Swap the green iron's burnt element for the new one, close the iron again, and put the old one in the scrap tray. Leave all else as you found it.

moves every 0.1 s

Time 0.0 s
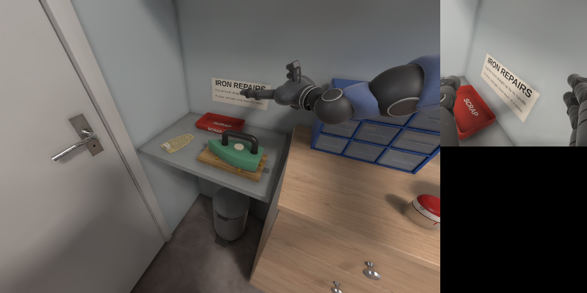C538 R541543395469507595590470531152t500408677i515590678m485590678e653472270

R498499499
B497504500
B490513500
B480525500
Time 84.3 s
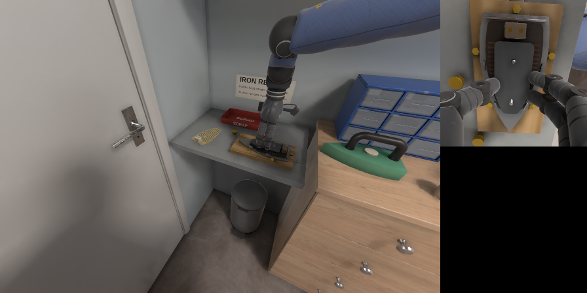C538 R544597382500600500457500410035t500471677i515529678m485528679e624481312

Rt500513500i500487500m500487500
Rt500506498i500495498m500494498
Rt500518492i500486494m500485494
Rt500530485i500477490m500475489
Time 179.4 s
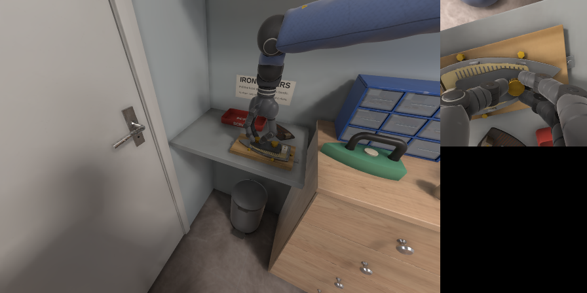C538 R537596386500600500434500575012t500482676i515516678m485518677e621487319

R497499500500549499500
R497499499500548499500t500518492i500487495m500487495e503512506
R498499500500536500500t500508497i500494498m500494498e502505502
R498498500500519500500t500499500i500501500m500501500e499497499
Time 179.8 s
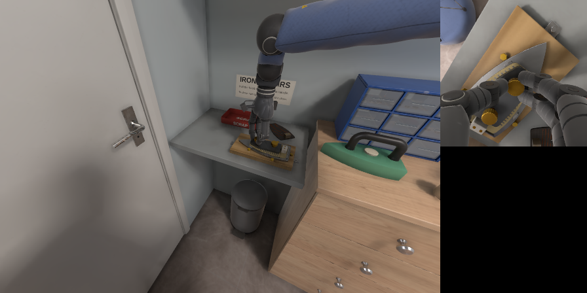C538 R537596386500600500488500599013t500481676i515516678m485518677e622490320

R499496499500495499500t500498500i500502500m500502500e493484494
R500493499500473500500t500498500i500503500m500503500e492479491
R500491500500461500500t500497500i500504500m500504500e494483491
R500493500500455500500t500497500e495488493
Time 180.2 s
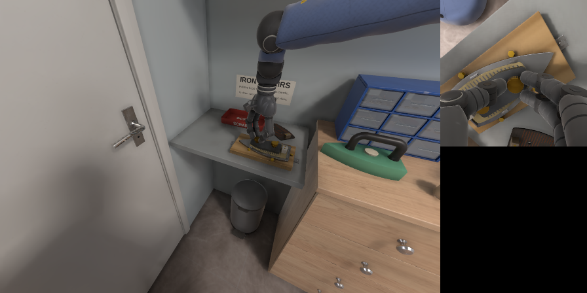C538 R537594386500600500457500590019t500478676i515519678m485521677e619482317

R500497501500452500500i500504500m500501500e495489495
R500499501500452500500t500498500i500503500m500501500
R499499500500452500500e494489495
R499499500500453500500t500499500
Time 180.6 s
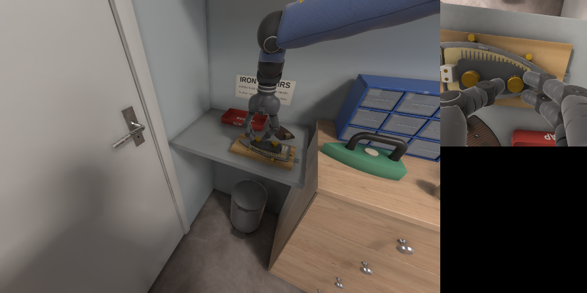C538 R537593386500600500405500530025t500475676i515523678m485523678e616477314

R499498501500455500500t500499500i500501500e497497499
R499499501500456500500m500501500
R499499501500455500500e494492497
R498498500500453500500
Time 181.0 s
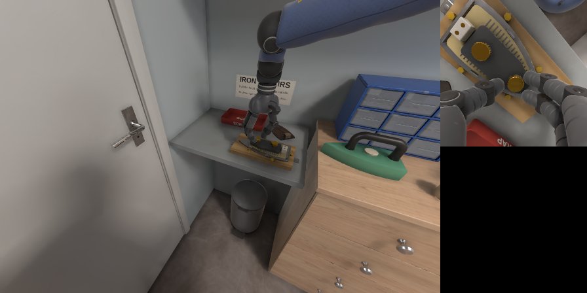C538 R537593387500600500404500472026t500475676i515524678m485524678e613474313

R498498500500451500500e490488495
R498499500500451500500
R498499500500451500500e489487495
R497499500500450501500
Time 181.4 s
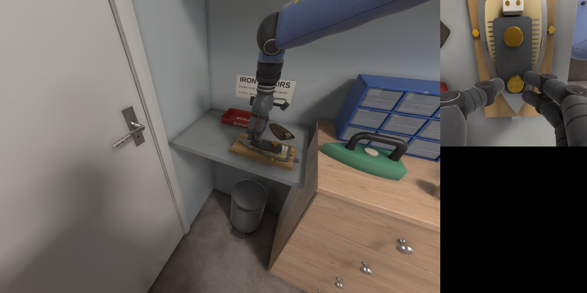C538 R537594387500600500456500410027t500475676i515524678m485524678e608468311

R497498500500450501500e487487494
R498499500500450500500
R497498499501449500500
R497499499501449500500e485487494
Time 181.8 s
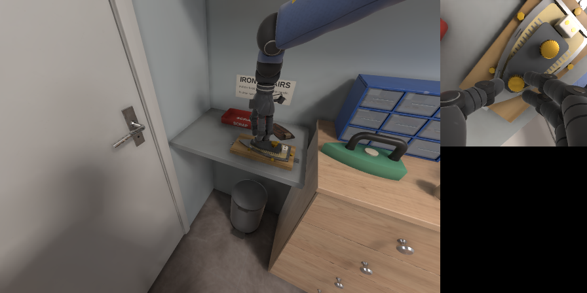C538 R536593387500600500522500402027t500475676i515524678m485524678e602461307

R498499499500449500500
R498499498500449500500e483487494
R498499498500449501500
R498498498500450500500e483488493
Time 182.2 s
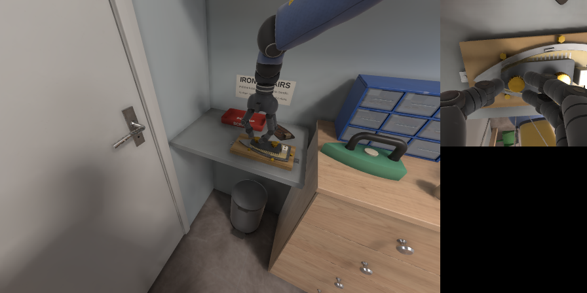C538 R536594387500600500589500454027t500475676i515524678m485524678e595455304

R499498498500450500500
R499499497500449500500e481488493
R499499498500449500500
R499501498500449500500
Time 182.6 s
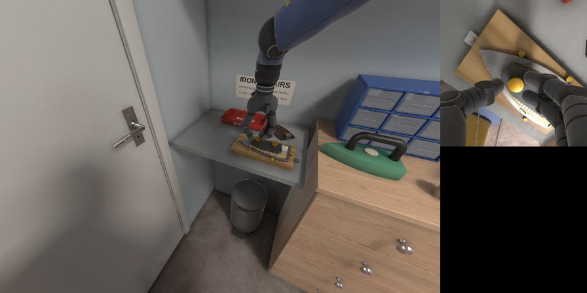C538 R536594386500600500596500528027t500475676i515524678m485524678e586449300

R500503498500449501500t500505500i500495500m500496500e480492496
R500505498500450501500m500491500
R500504498500453500500i500495500
R500502499500471500500t500505500i500495500m500496500
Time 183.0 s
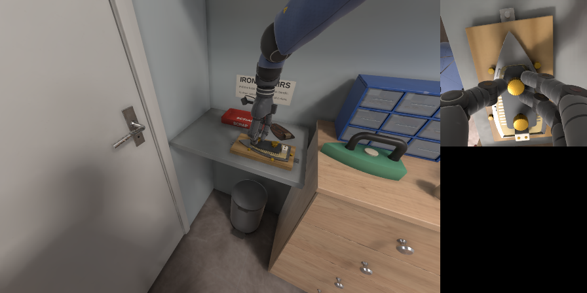C538 R537596386500600500554500584017t500479676i515520678m485518678e577445298

R499500499500490500500i500499500m500503500
Rt500503499i500497499m500498499
Rt500510496i500491497m500491497
R498499500500504500500t500517492i500485494m500483494
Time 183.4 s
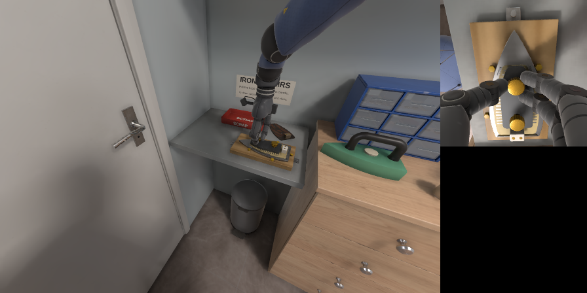C538 R537596386500600500552500585014t500481676i515519678m485518677e576445298

R498499500500522500500t500517492i500485494e518510508
R497499500500542500500t500519491i500484494m500484494
R497498501500551500500t500521490i500482493m500482493
R497498501500553500500t500524488i500481492m500480492
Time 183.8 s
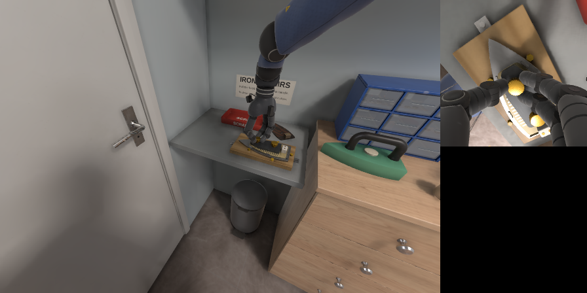C538 R536596386500600500591500540012t500482676i515517678m485517677e585449301

R498498501500553499500e521514511
R498498501500553499500
R498498501500552500500
R499498501501550500500e519516509
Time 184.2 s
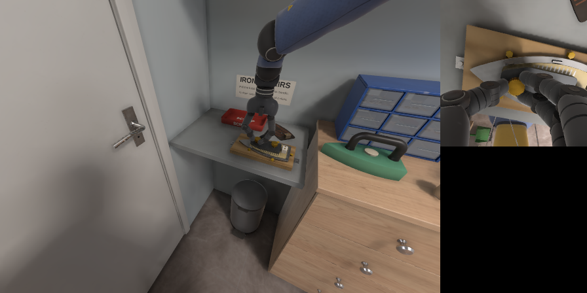C538 R536596386500600500596500472012t500482675i515518678m485516677e594455305

R499498501501550500500
R499498501500550500500e516516510
R499498501500550500500
R499498501500550499500
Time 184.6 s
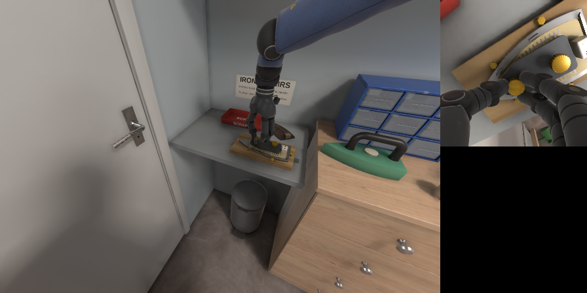C538 R536596387500600500551500414012t500482675i515518678m485516677e601461308

R500498500500550500500e514516509
R500498500500550500500
R500498500501549500500
R500498499501550499500e513516508
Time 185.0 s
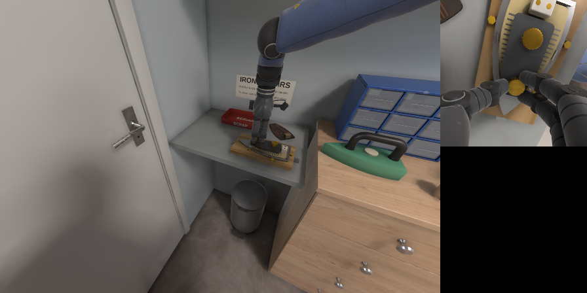C538 R537596387499600500469500405012t500482675i515518678m485516677e608468311

R500498499500550499500
R499498499500550500500e511515507
R499498499500550500500
R499498498500550500500
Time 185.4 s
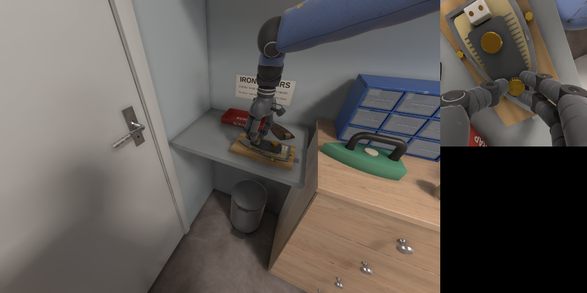C538 R537596387500600500412500452012t500482676i515517678m485516677e613474314

R499498498500550499500e509514506
R499498498500549499500
R498498498500549499500e507513506
R498497498500548500500
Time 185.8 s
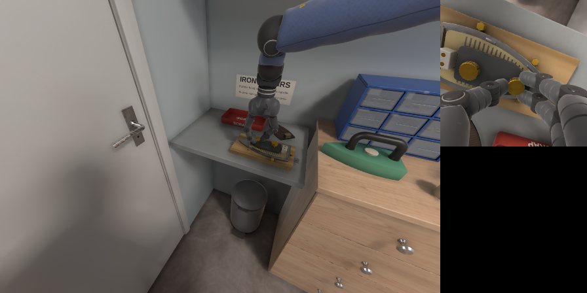C538 R538596386500600500403500524012t500482676i515517678m485516677e617480316

R498498498500548500500e507513506
R497498498500548500500
R497497499500548499500
R497497499500548500500e504513506
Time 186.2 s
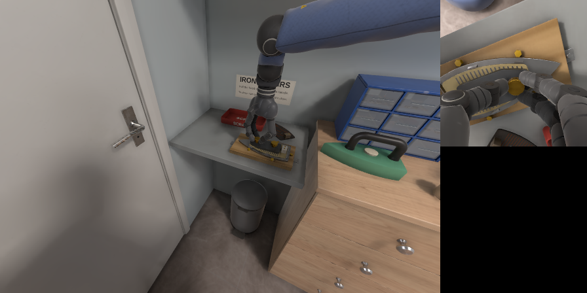C538 R537596386500600500443500582012t500482676i515517677m485516677e620486318

R497498499500548500500
R497498499500547500500e503512506
R497497499500543500500
R497497500500527500500
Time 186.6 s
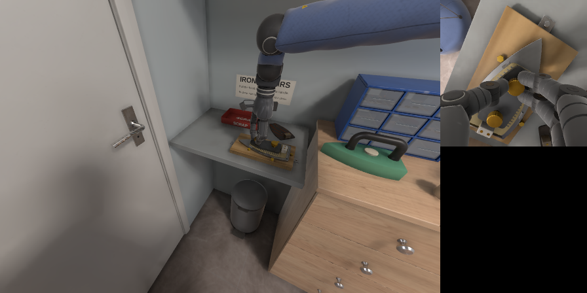C538 R537596385500600500499500600011t500482676i515515677m485517678e622490320

hold
Rt500523489i500485494m500478491
hold
Rt500517493i500489496m500484494
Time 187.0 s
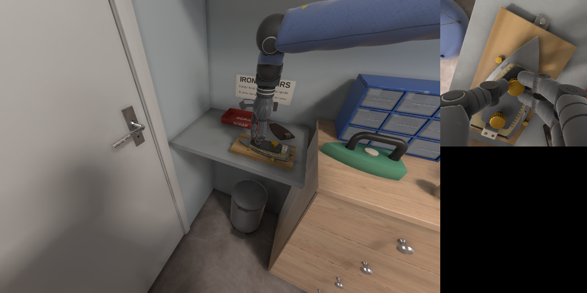C538 R537596385500600500507500600011t500482676i515515677m485517678e622491321

Rt500505498i500497498m500495498e497495499
R499497499t500499500i500501500m500501500e495489496
R499496499t500498500i500503500m500502500e495489496
R499492499t500497500i500503500m500503500e494486494
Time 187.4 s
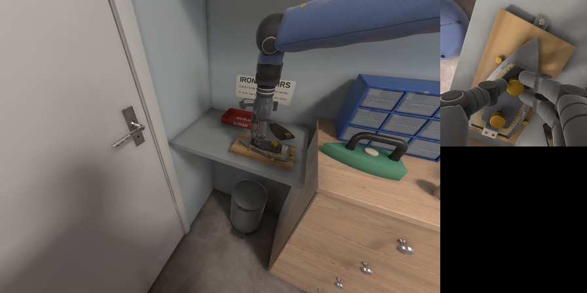C538 R537595385500600500507500600017t500479676i515518678m485520678e620487319

R500483499t500496500i500505500m500504500e490474487
R501471498501498500500t500496500i500506500m500504500e492470482
R506459494504493500500t500488500i500514500m500512500e504472474
R514453490508487499500e517474465
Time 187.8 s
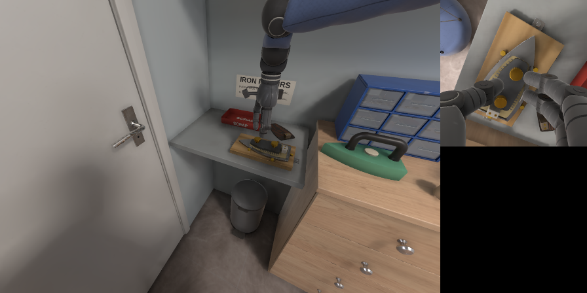C538 R539582384500600504500496600034t500471676i515527678m485528678e619475310

R523454484514478498500i500509500e531476453
R529459480517471496500t500496500e541480443
R534465476519467493500e544485438
R538471475519464489500e545491436
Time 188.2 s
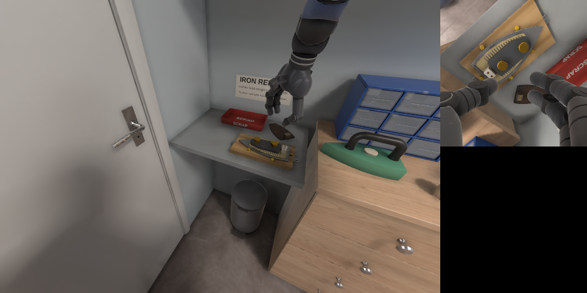C538 R551566378500596527463475589045t500465676i515533678m485533678e634465287

R541475474516462484500e541496439
R542480474512462480500e535501443
R542484474507462477500e529502449
R541486475502463476500e525504455
